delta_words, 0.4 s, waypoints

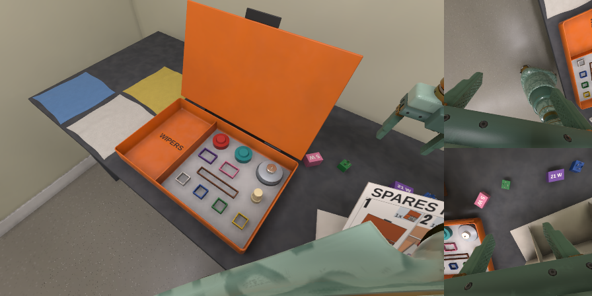R 400 361 278, -1 100 0, 87 1 -49, 78. L -463 218 193, 0 100 0, 96 0 30, 110. Base. Head -17 54. Camera 619, 0 81 58, 100 0 0

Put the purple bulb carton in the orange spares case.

R right 80 down 22 cw 1 tipright 1 close 4 L right 0 B500500500 E501500
